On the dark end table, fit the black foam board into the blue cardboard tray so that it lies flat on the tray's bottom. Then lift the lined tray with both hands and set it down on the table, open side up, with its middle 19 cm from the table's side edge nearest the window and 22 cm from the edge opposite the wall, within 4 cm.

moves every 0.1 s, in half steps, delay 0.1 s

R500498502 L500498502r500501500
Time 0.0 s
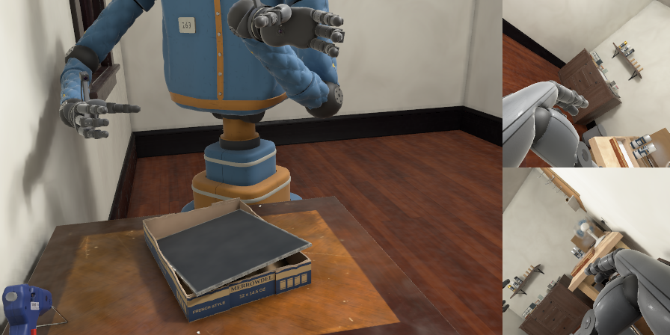C520 R432550483595497470469491405096t517487622i529606624m506607625r482607621e379534592 L520508434488506401401487511096t517513622i529394624m506393625r482393621e544554522

R502502500502502502500t500506502i499494501m500494500r501494500 L498506500502500500500t500495502i499506501m500506500r501506500
R504512496505506505500t500511502i499489501m500488500r501488500 L495520495508500503500t500489502i499511501m500512500r501512500
R509524491511512509500t500512501i499489501m500488500r501488500 L491540489513500506500i499511501m500512500r501512500
R512534483516516514500t500512500i499488500m500488500r501489500 L488558482519500506500t500489500i499512500m500512500r501512500
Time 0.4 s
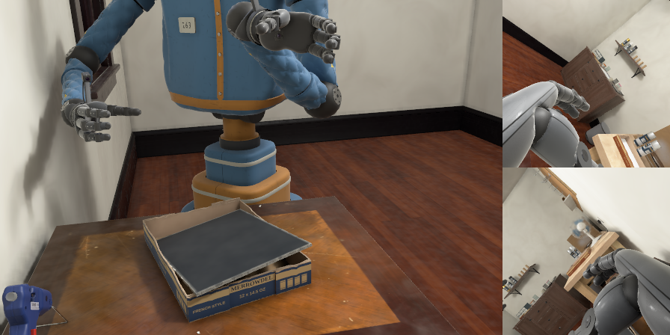C520 R433553481594503465465494406082t517497624i528595625m506596625r483596621e379534592 L519513433488511401402485510083t517503624i528405625m506404625r483404621e543555523

R514542480520520516500t500510500i499488500m500488500r501488500 L484572478525500507500t500490500i499512500m500512500r501512500
R514548480522522517500t500511500i499489500m500488500r501488500 L483580474527500509500t500490500i499511500m500512500r501512500
R514550480522524517500t500513500i499489500m500488500r501488500 L481584474529500509500t500489500i499511500m500512500r501512500e483498488
R517548478522524519500t500511500i499494500m500489500r501490500 L481586474529500509500t500490500i499506500m500510500r501506500e497492473
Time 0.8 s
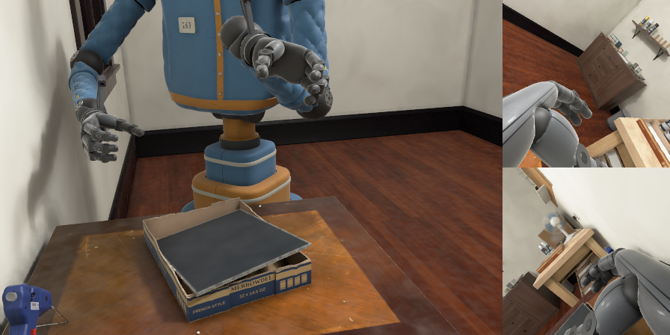C520 R435563477587518454453503412058t517509624i527583625m506584625r484583621e382536591 L516529428487527405403478507060t517493624i527417625m506416625r484417621e538555524

R519548478524522519500t500508500i500495500m500495500r500495500 L483584474529498509500t500491500i500505500m500505500r500505500e491492475
R517548478522522519500t500502500i500496500m500497500r500497500 L483584474529498509500t500501500i500502500m500501500r500504500e478494483
R515550478522522519500t500498500i500499500 L481584474529500509500t500493499i499508499m500503499e470496484
R517550478524524517500t500505499i500496499m500497499 L481584474529500509500t500499500i500502500m500502500e468496482
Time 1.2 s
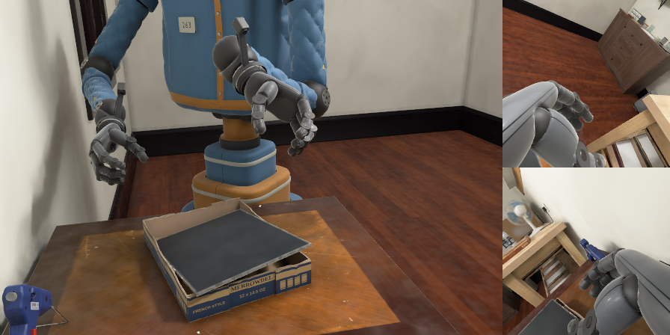C520 R439577470573540444436510424042t517517624i526576625m506576625r485576621e392542587 L511552421485548414405469499044t517485624i526425625m506424624r485425621e535554519

R517548476522524517500t500502500i500499500m500499500 L481584472529500509500t500495500i500503500m500502500e468492478
R517550476522522519500t500506499i500496500m500498500 L481586472529500509500t501485497i499507498m500505499e469488474
R517548476522522519500t500499500i500501500m500501500 L483580476529500509500t500499500i500499500m500499500
R515544478520522516500i500501500 L484572478525500507500m500499500
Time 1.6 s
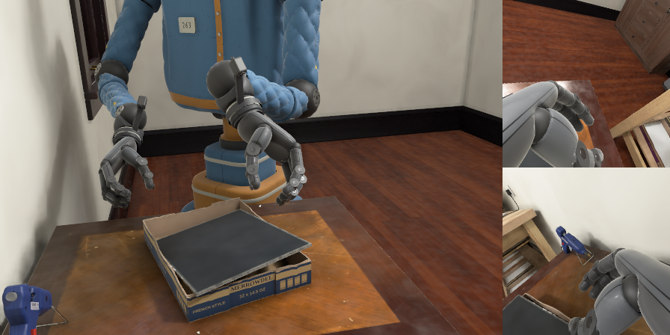C520 R441587465558557442424513436036t517521623i526573625m506574624r485575621e402544581 L507569415482563424407464492029t517475623i526431624m506428624r485425621e530552515

R512534483517518512500m500501500e547490457 L488556482519502506500
R509524489513512510500e528486463 L491538487513500506500e474490483
R503510494507506507500e517488476 L495520493508500503500
R502502500e507494491 L496506500504500500500
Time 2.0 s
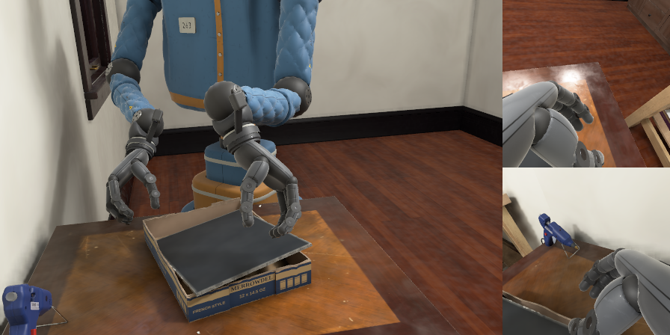C520 R443595461546568443416512447039t517519623i526575625m506575624r485575621e413542572 L505582411479572434409461487039t517481624i526426625m506426624r485425621e523550510

hold
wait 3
L500494504
R500494504 L500492504
L500492504
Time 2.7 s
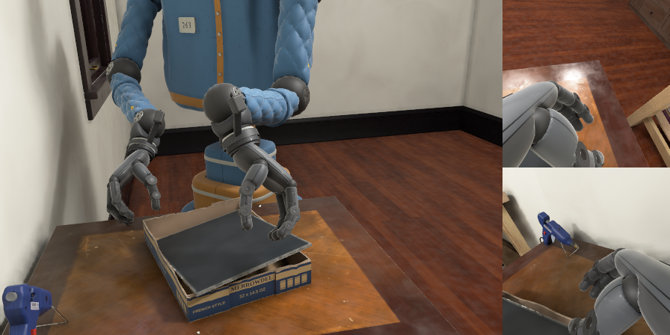C520 R444595461546568443416512447039t517519623i526575625m506575624r485575621e413542572 L505582412479572434409462487039t517481624i526426625m506426624r485425621e523549510

hold
hold
hold
R500510504t500505500i500495500m500495500r500495500e499494492 L498500498
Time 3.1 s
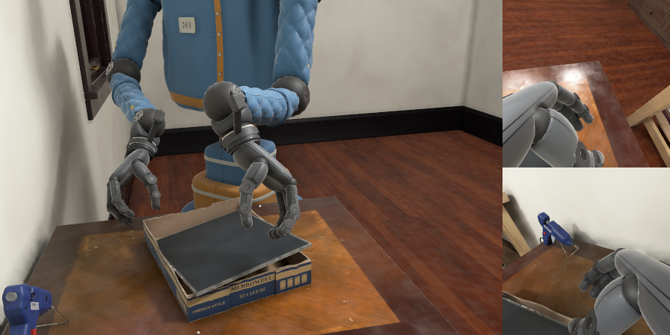C520 R444595461546568443416512447039t517519623i526575625m506575624r485575621e413542572 L505581412479573434409462487039t517481624i526426625m506426624r485425621e523549510

R502522504e500490486 L495502493
R502532502i500495500m500495500r500495500e506490483 L491504489
R502538504t500504500i500495500m500495500r500494500e512492483 L492506485
R504540504i500495500m500495500r500495500e518492482 L490508481
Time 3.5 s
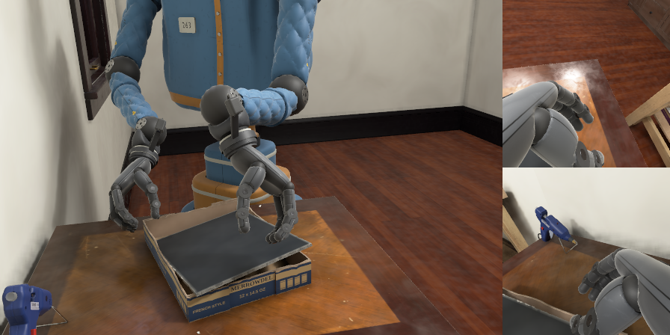C520 R444602462546568443416512447028t517524623i525569625m506569624r485569621e414540569 L503583409479573435409462487039t517481624i526426625m506426624r485425621e521548508

R504538504t500504500i500495500m500495500r501494500e522492480 L488510479
R502532502t500504500i500495500m500495500r501494500e526494485 L488518481
R500524502t500504500i500495500m500495500r501494500e525498489 L490522481
R502514504500502500500t500504500i499495500m500495500r501494500e519498492 L493524487
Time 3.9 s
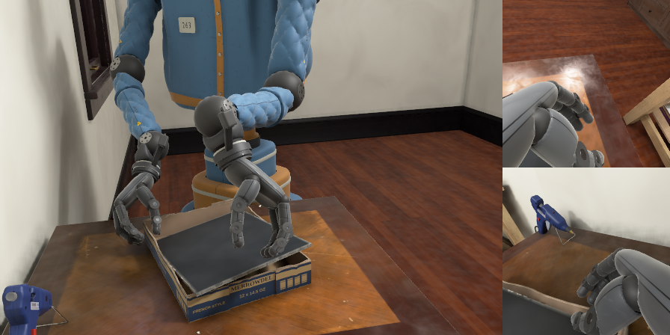C520 R444610462546568443416512447017t517529624i525562625m506562624r486561621e419539567 L501588404479573434409462487039t517481624i526426625m506426624r485425621e519545503

R500506504t500504500i499495500m500495500r501494500 L499526494
Rt500504500i499494500m500495500r501494500 L500524496
Rt500504500i499494500m500495500r501494500 L502522498
Rt500505500i499494500m500495500 L502522500
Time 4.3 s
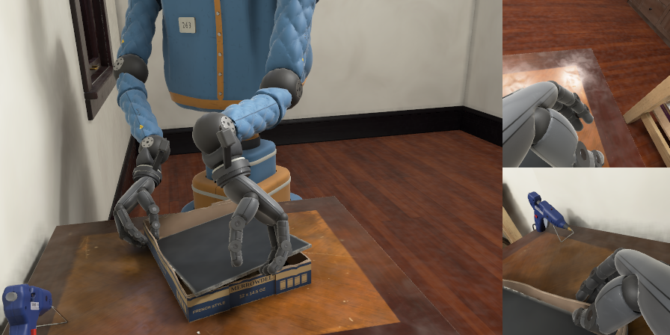C520 R444611462545568443416512448008t517532624i524557625m506557625r487555621e420539566 L500593402479572434409461487039t517481624i526426625m506426624r485425621e518544502

Rt500505500m500495500 L502520502
Rt500501500m500499500r500498499 L497512508
Rt500504498i500497498m500500499r500495499 L492506515
Rt501508497i500495498m500499499r500496499 L488504521
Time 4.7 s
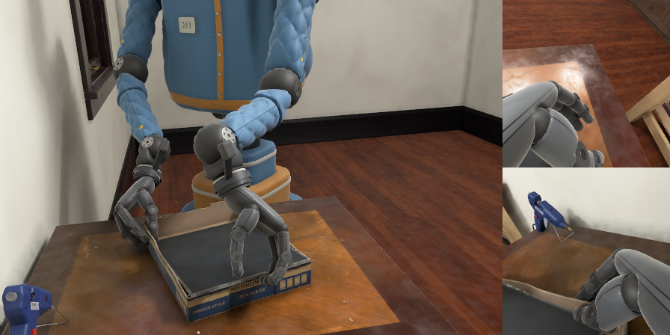C520 R444611462545568443416512448002t517535624i524553625m506553625r487552621e420539566 L500598403479572434409462487039t517481624i526426625m506426624r485425621e517544501

Rt501511497i500495498m500498499r500498499 L487502525
Rt501511497r500498499 L485498524
Ri500495498m500498499 L485496522
L485494522
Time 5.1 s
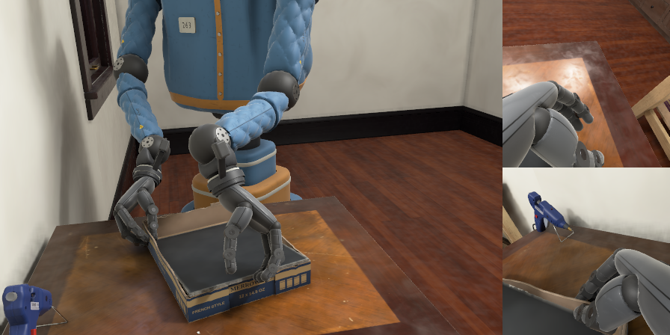C520 R444611462545568443416512448000t517536623i524552625m506553624r487551622e420539566 L497599408479572434409462487039t517481624i526426625m506426624r485425621e516546506

L483492524
L481490524
L481492524
L481492522
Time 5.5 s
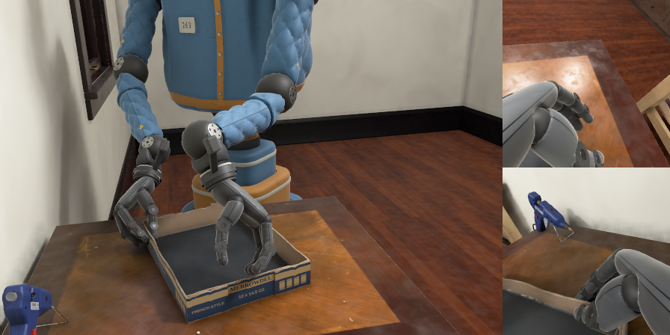C520 R444611462545568443416512448000t517536623i524551624m506552624r487551622e420539566 L493597413479572434409461487039t517481624i526426625m506426624r485425621e515548510

L481490522
L479478524498500500500e497506512
L482470530e500508516
L510466539e517516530
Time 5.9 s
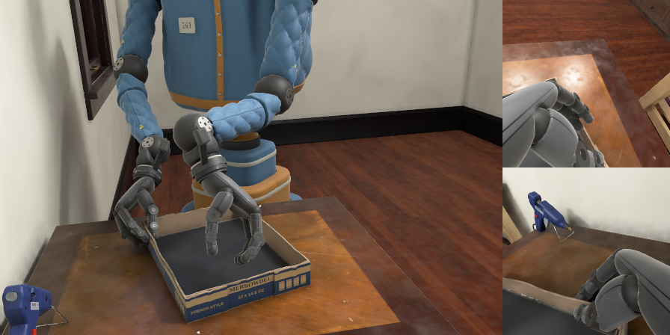C520 R444611462545568443416512448000t517536623i524551624m506552624r487551621e420539566 L489595417479572434409462487039t517481624i526426625m506426624r485425621e514549512

L539464547
L562474552
L572484553
L574498553
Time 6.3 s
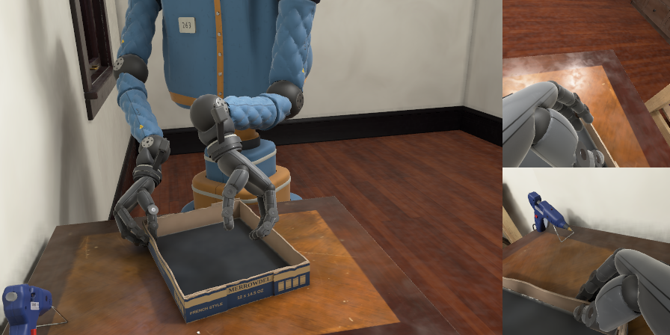C520 R444611462545568443416512448000t517536623i524552624m506552624r487551621e420539566 L501589428479572434409461487039t517481624i526426625m506426624r485425621e524555525

L572510553
L567518548e557510549
L560522541
L545518531500500500500
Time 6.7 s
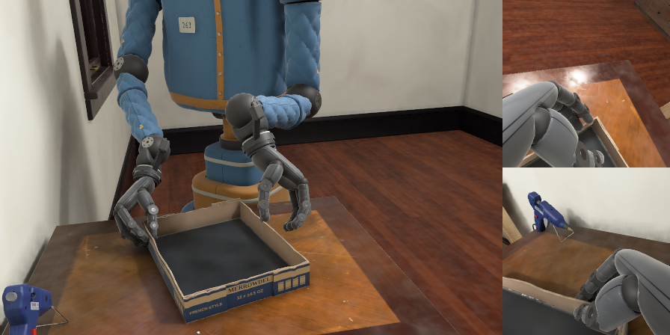C520 R444611462545568443416512448000t517536623i524552624m506552624r487551621e420539566 L515593438479572434409461488039t517481624i526426625m506426624r485425621e536558536

L530512522
L515504512
hold
hold
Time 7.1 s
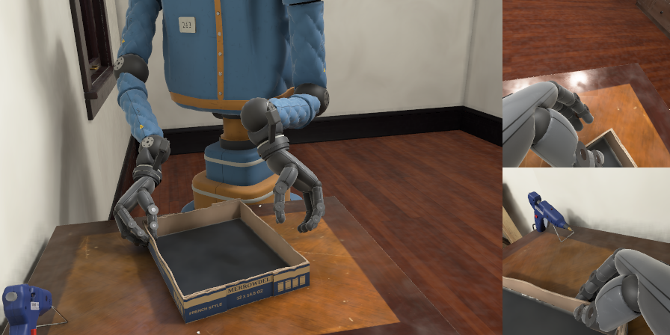C520 R444611462545568443416512448000t517536623i524552624m506552624r487551621e420539566 L520595441479572434409461488039t517481624i526426625m506426624r485425621e539558540

hold
L496506496500502500500t500494500i500505500m500504500r500505500
L495516491
L497528494500502500500i500505500m500504500r500505500
L500538500t500495500i500505500m500504500r500505500
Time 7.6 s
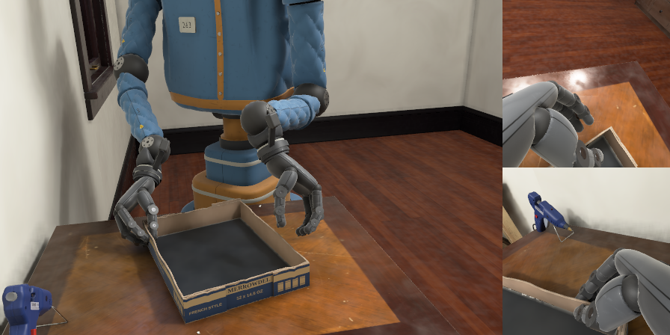C520 R444611462545568443416512448000t517536623i524552624m506552624r487551621e420539566 L519597440478572434409461488030t517476624i526430625m506429624r485430621e538558539

L500542502t500496500i500505500m500504500r500505500
L500540504t500496500i500505500m500504500r500505500
L500532504t500496500i500505500m500504500r500505500
L500526502t500495500i500505500m500504500r500505500
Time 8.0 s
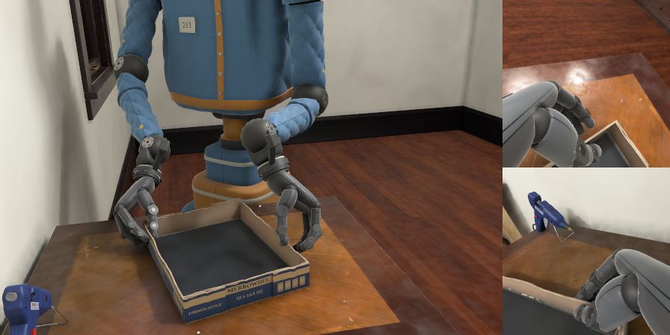C520 R444611462545568443416512448000t517536623i524552624m506552624r487551621e420539566 L519607440478572435408461489020t517472624i525436625m506434624r486435621e538558539

L500516502t500495500i499505500m500504500r500505500
L500508502t500495500i499506500m500504500r500505500
Lt500495500i499506500m500504501r500506500
Lt500495500i499506500m500504501r500506500
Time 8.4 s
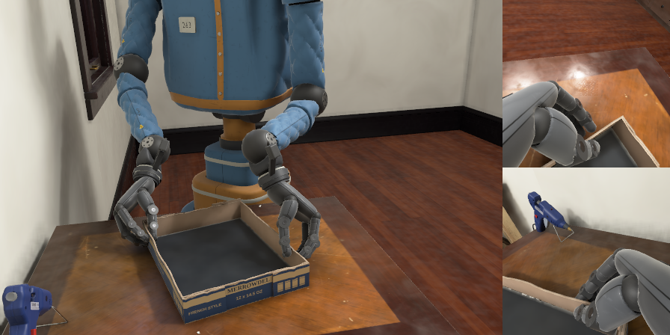C520 R444611462545568443416512448000t517536623i524552624m506552624r487551621e420539566 L519611440478572435408461489009t517466624i524442625m506439624r486442621e538558539

Lt500500499i499506500m500505500r501506500
Lt500501499i500501499m500506499
Lm500506500
Lt500498500i500502499m500501500
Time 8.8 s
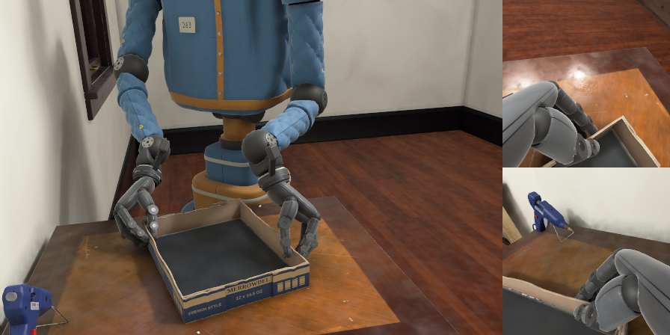C520 R444611462545569443416512448000t517536623i524552625m506552624r487551621e420539566 L519611440478572435408462488005t517467624i524446626m506444625r487447622e538558539

Lt500493499i499506499m500499499
Lt501489497i499509498m500500498r500502499
Lt501488496i499509497m500502498r500503499
hold
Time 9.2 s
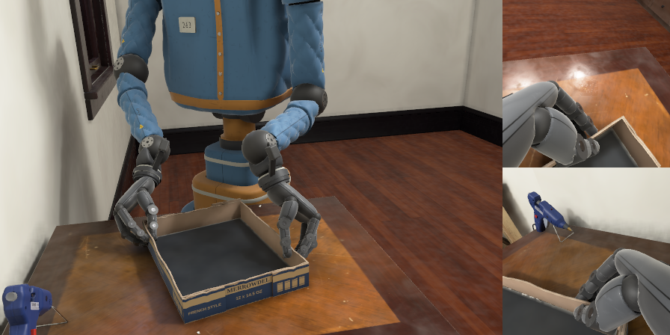C520 R444611462545568443416512448000t517536623i524552625m506552624r487551621e420539566 L519611440478572435408462489003t517466624i524447625m506445624r487448622e538558538

L498494502m500501500
R500482502 L498482502
R502466502 L500466502
R504452504t502510497i500496499m500497499r500497498 L501452506
R507444507 L505444509e514500502
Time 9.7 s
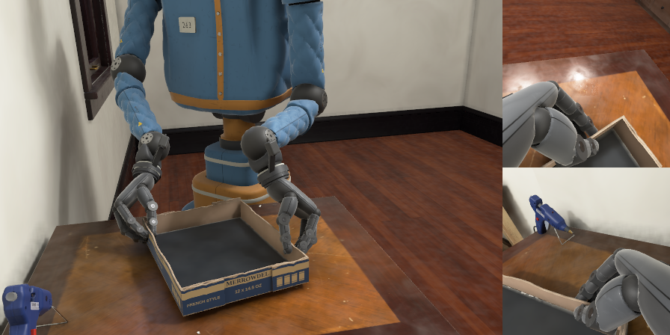C520 R444607462545569443416512448000t517536623i524552624m506552624r487551622e415539568 L519606440478572435408462488002t517465623i524447625m506446624r487448622e538558539

R516442514 L516444516
R528448519 L526450521
R528462519e485500504 L526460521
R522474515e490498501 L520474516
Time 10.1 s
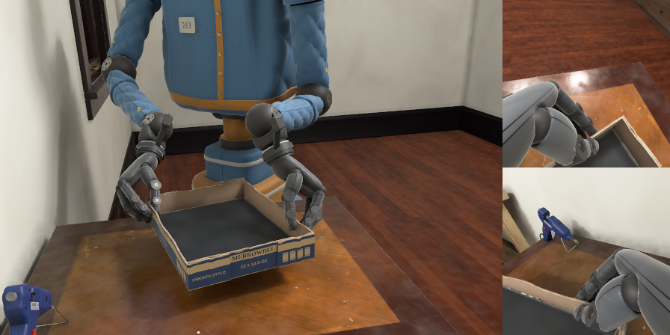C520 R448596465545568443416512448000t517536623i524552625m506552624r487551621e409540570 L523595443478572435408462488002t517465623i524447625m506446624r487448622e543558542

R513486510e496498500 L511486509500500500500
Re500498500
hold
hold
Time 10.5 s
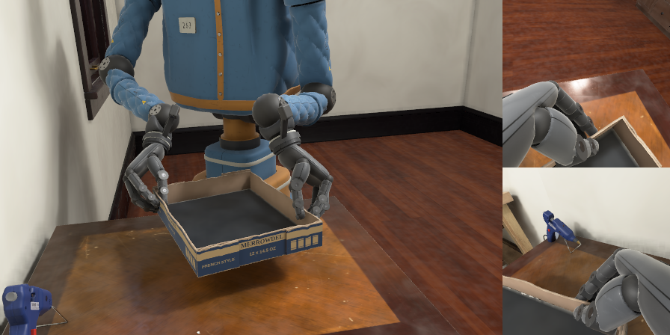C520 R451594466545568443416512448000t517536623i524552625m506552624r487551621e409540570 L525593444479573435408462488002t517465623i524447625m506446624r487448622e544558543

R513498510500498500500 L513496512
R528498521 L527496523
R546496534 L546496538
R560498541t502510497m500497498r500498499 L559498547500498502500
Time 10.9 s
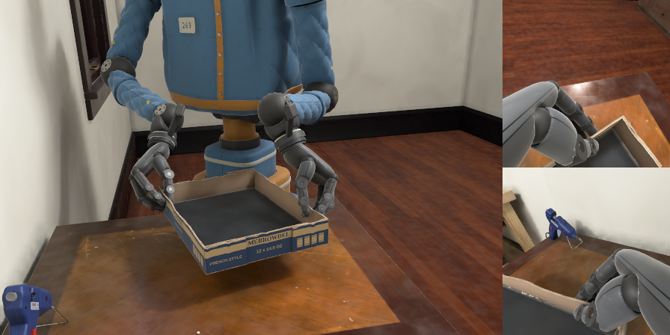C520 R455594469546569443416512447000t517536623i524552625m506552624r487551621e410541571 L529593447479573435408462488002t517465623i524447625m506446624r487448622e546557546

R565508546500498500500e528518515 L564508552
R561522545e531516514 L561520549
R543540531e533514512 L540538533
R522554517e534512506 L520554516
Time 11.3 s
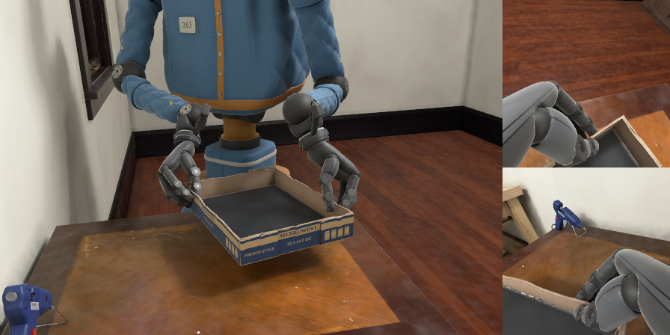C520 R468597479546569443417511446000t517536623i524552625m506552624r487551621e415545575 L543597458479573435409462487002t517465623i524447625m506446624r487448622e555554558

R507556507e528506501 L507556507
R502548502 L500548504
R500534502 L498534504
R500522502 L498520504
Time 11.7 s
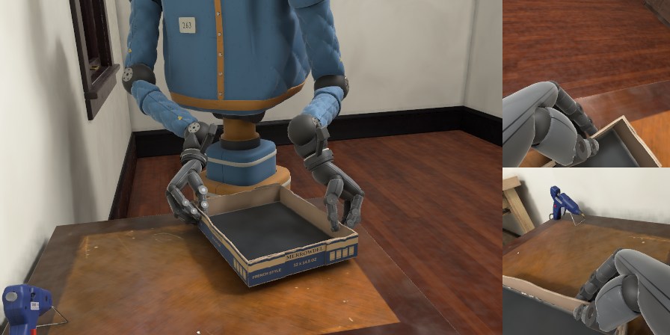C520 R469610480546569443417511446000t517536623i524552625m506552624r487551621e423547576 L545610459479573435409462487002t517465623i524447625m506446624r487448622e555554560

R500510502 L498508502t502490498i499509497
hold
hold
hold
Rt501508498i500497499m500498499r500499500 Lt501492498i499507498r500502499
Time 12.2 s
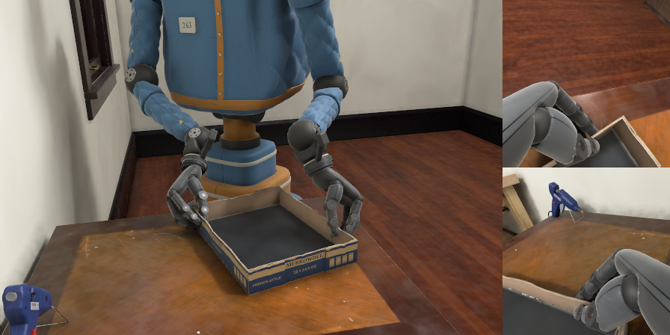C520 R469611480546568443417512446000t517536623i524552625m506552624r487551621e424547576 L544611459479573435409462487003t517466624i524447625m506446624r487448622e555554559

R502496500t500503500i500499500m500499500r500499500 L500496502t500497499i500502499r500501500
R502494500t500499500i500501500m500501500r500501500 L500494502t500501500i500499500m500499500r500499500
R500488502t500499500i500501500m500501500r500501500 L500490502t500501500i500495501m500498500r500499500
R500474502t500498500i500502500m500502500r500502500 L498476502t500501500i500496500m500497500r500498500
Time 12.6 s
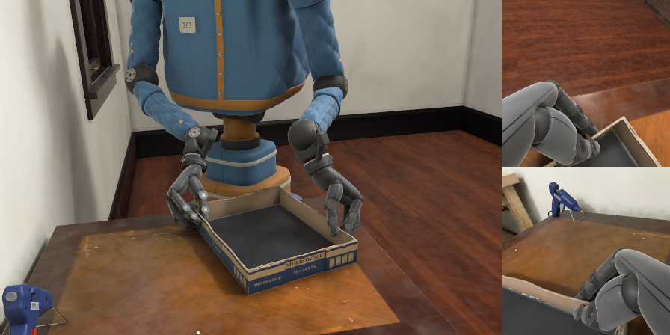C520 R469611480546569444417512446002t517535624i524553625m506553624r487552621e424547576 L545610459479573435409462487005t517468624i524447625m506446624r487448622e555554559

R500460502t500497500i500502500m500503500r500503500 L498458502t500502500i500496500m500497500r500497500
R500444502t500494500i501507500m500507500r499507500e472494499 L500442502t500505499i501492499m500494500r499493500
R497434508t500490499i501515500m500512500r499512500e464494500 L501432508t500509500i502483499m500489501r499488499
R490434533t500486500i502517500m500516501r499516500e452500519 L498434534t500513500i502482500m500486501r499485500e517488524
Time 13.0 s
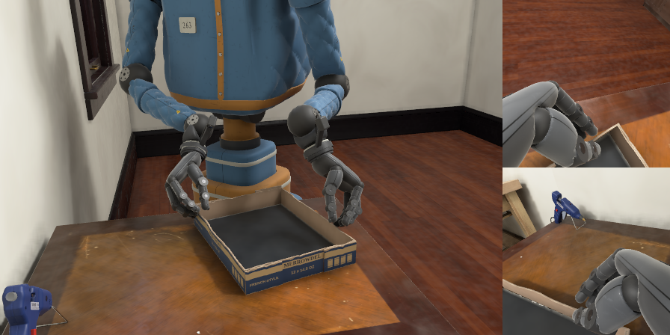C520 R470599480546569444417512446015t517529624i525560625m506560624r486559621e418546576 L544599459479573435409461487017t517472624i525440625m506438624r486440621e557553561

R481442560t500483500i502517500m500517501r498518500e443506538 L493440562t500516500i502483500m500482501r499484500e542476535
R480450572t500486500i501514499m500515500r499512500 L489448575i501486499m500486500r499489500e560466535
R482460570t500493500r499511500 L492460572t500506499i501491499r499489500e563464527
R486472555m500505500 L494472556e550470516
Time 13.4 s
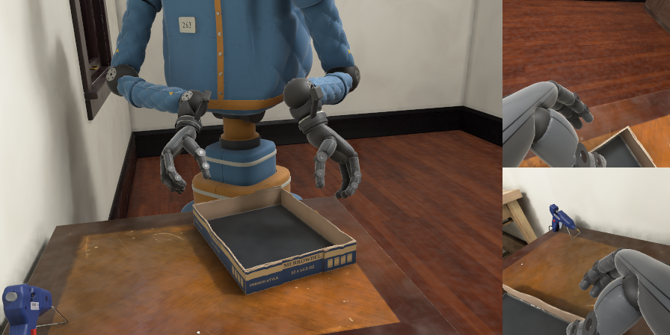C520 R465589494546569444416512446051t517512624i527579624m506579624r485577621e406548585 L543588474479573434409462487050t517487624i527421625m506420624r485424621e568547568

R490480537 L495480540e529482511
R494488519 L498488520e509492507
Le500498502
L500498502
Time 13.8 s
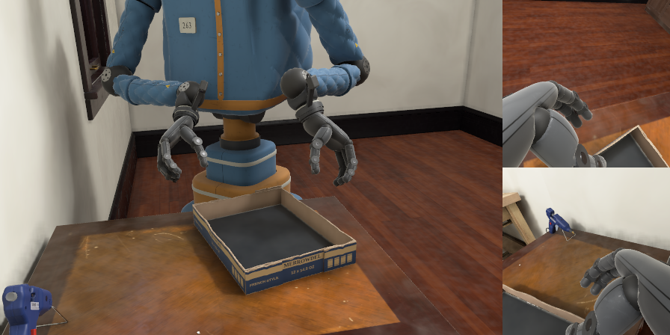C520 R464586499546569444417512446052t517512624i527581624m506581625r484581621e403548589 L542586479479573435409462487052t517487623i527419625m506419624r484419621e571544570

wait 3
L500498502
L500500502
hold
hold
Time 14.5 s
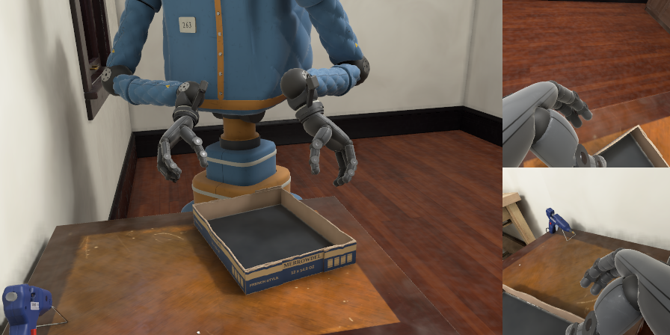C520 R464586499546569444417512446052t517512624i527581624m506581625r484581621e403548589 L542586479479573435409461487052t517487623i527419625m506419624r484419621e571544570

hold
hold
hold
hold
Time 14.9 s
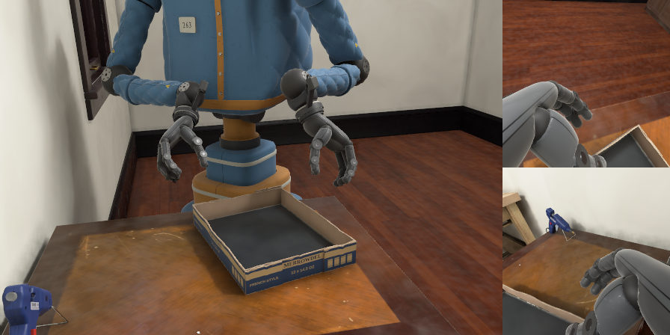C520 R464586499546569444417512446052t517512624i527581624m506581625r484581621e403548589 L542586479479573435409461487052t517487623i527419625m506419624r484419621e571544570

hold
hold
hold
hold
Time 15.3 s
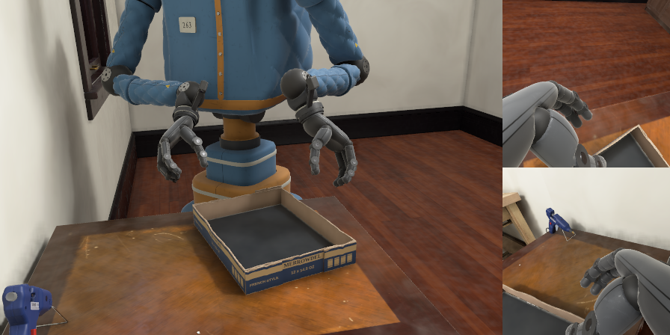C520 R464586499546569444417512446052t517512624i527581624m506581625r484581621e403548589 L542586479479573435409461487052t517487623i527419625m506419624r484419621e571544570

done
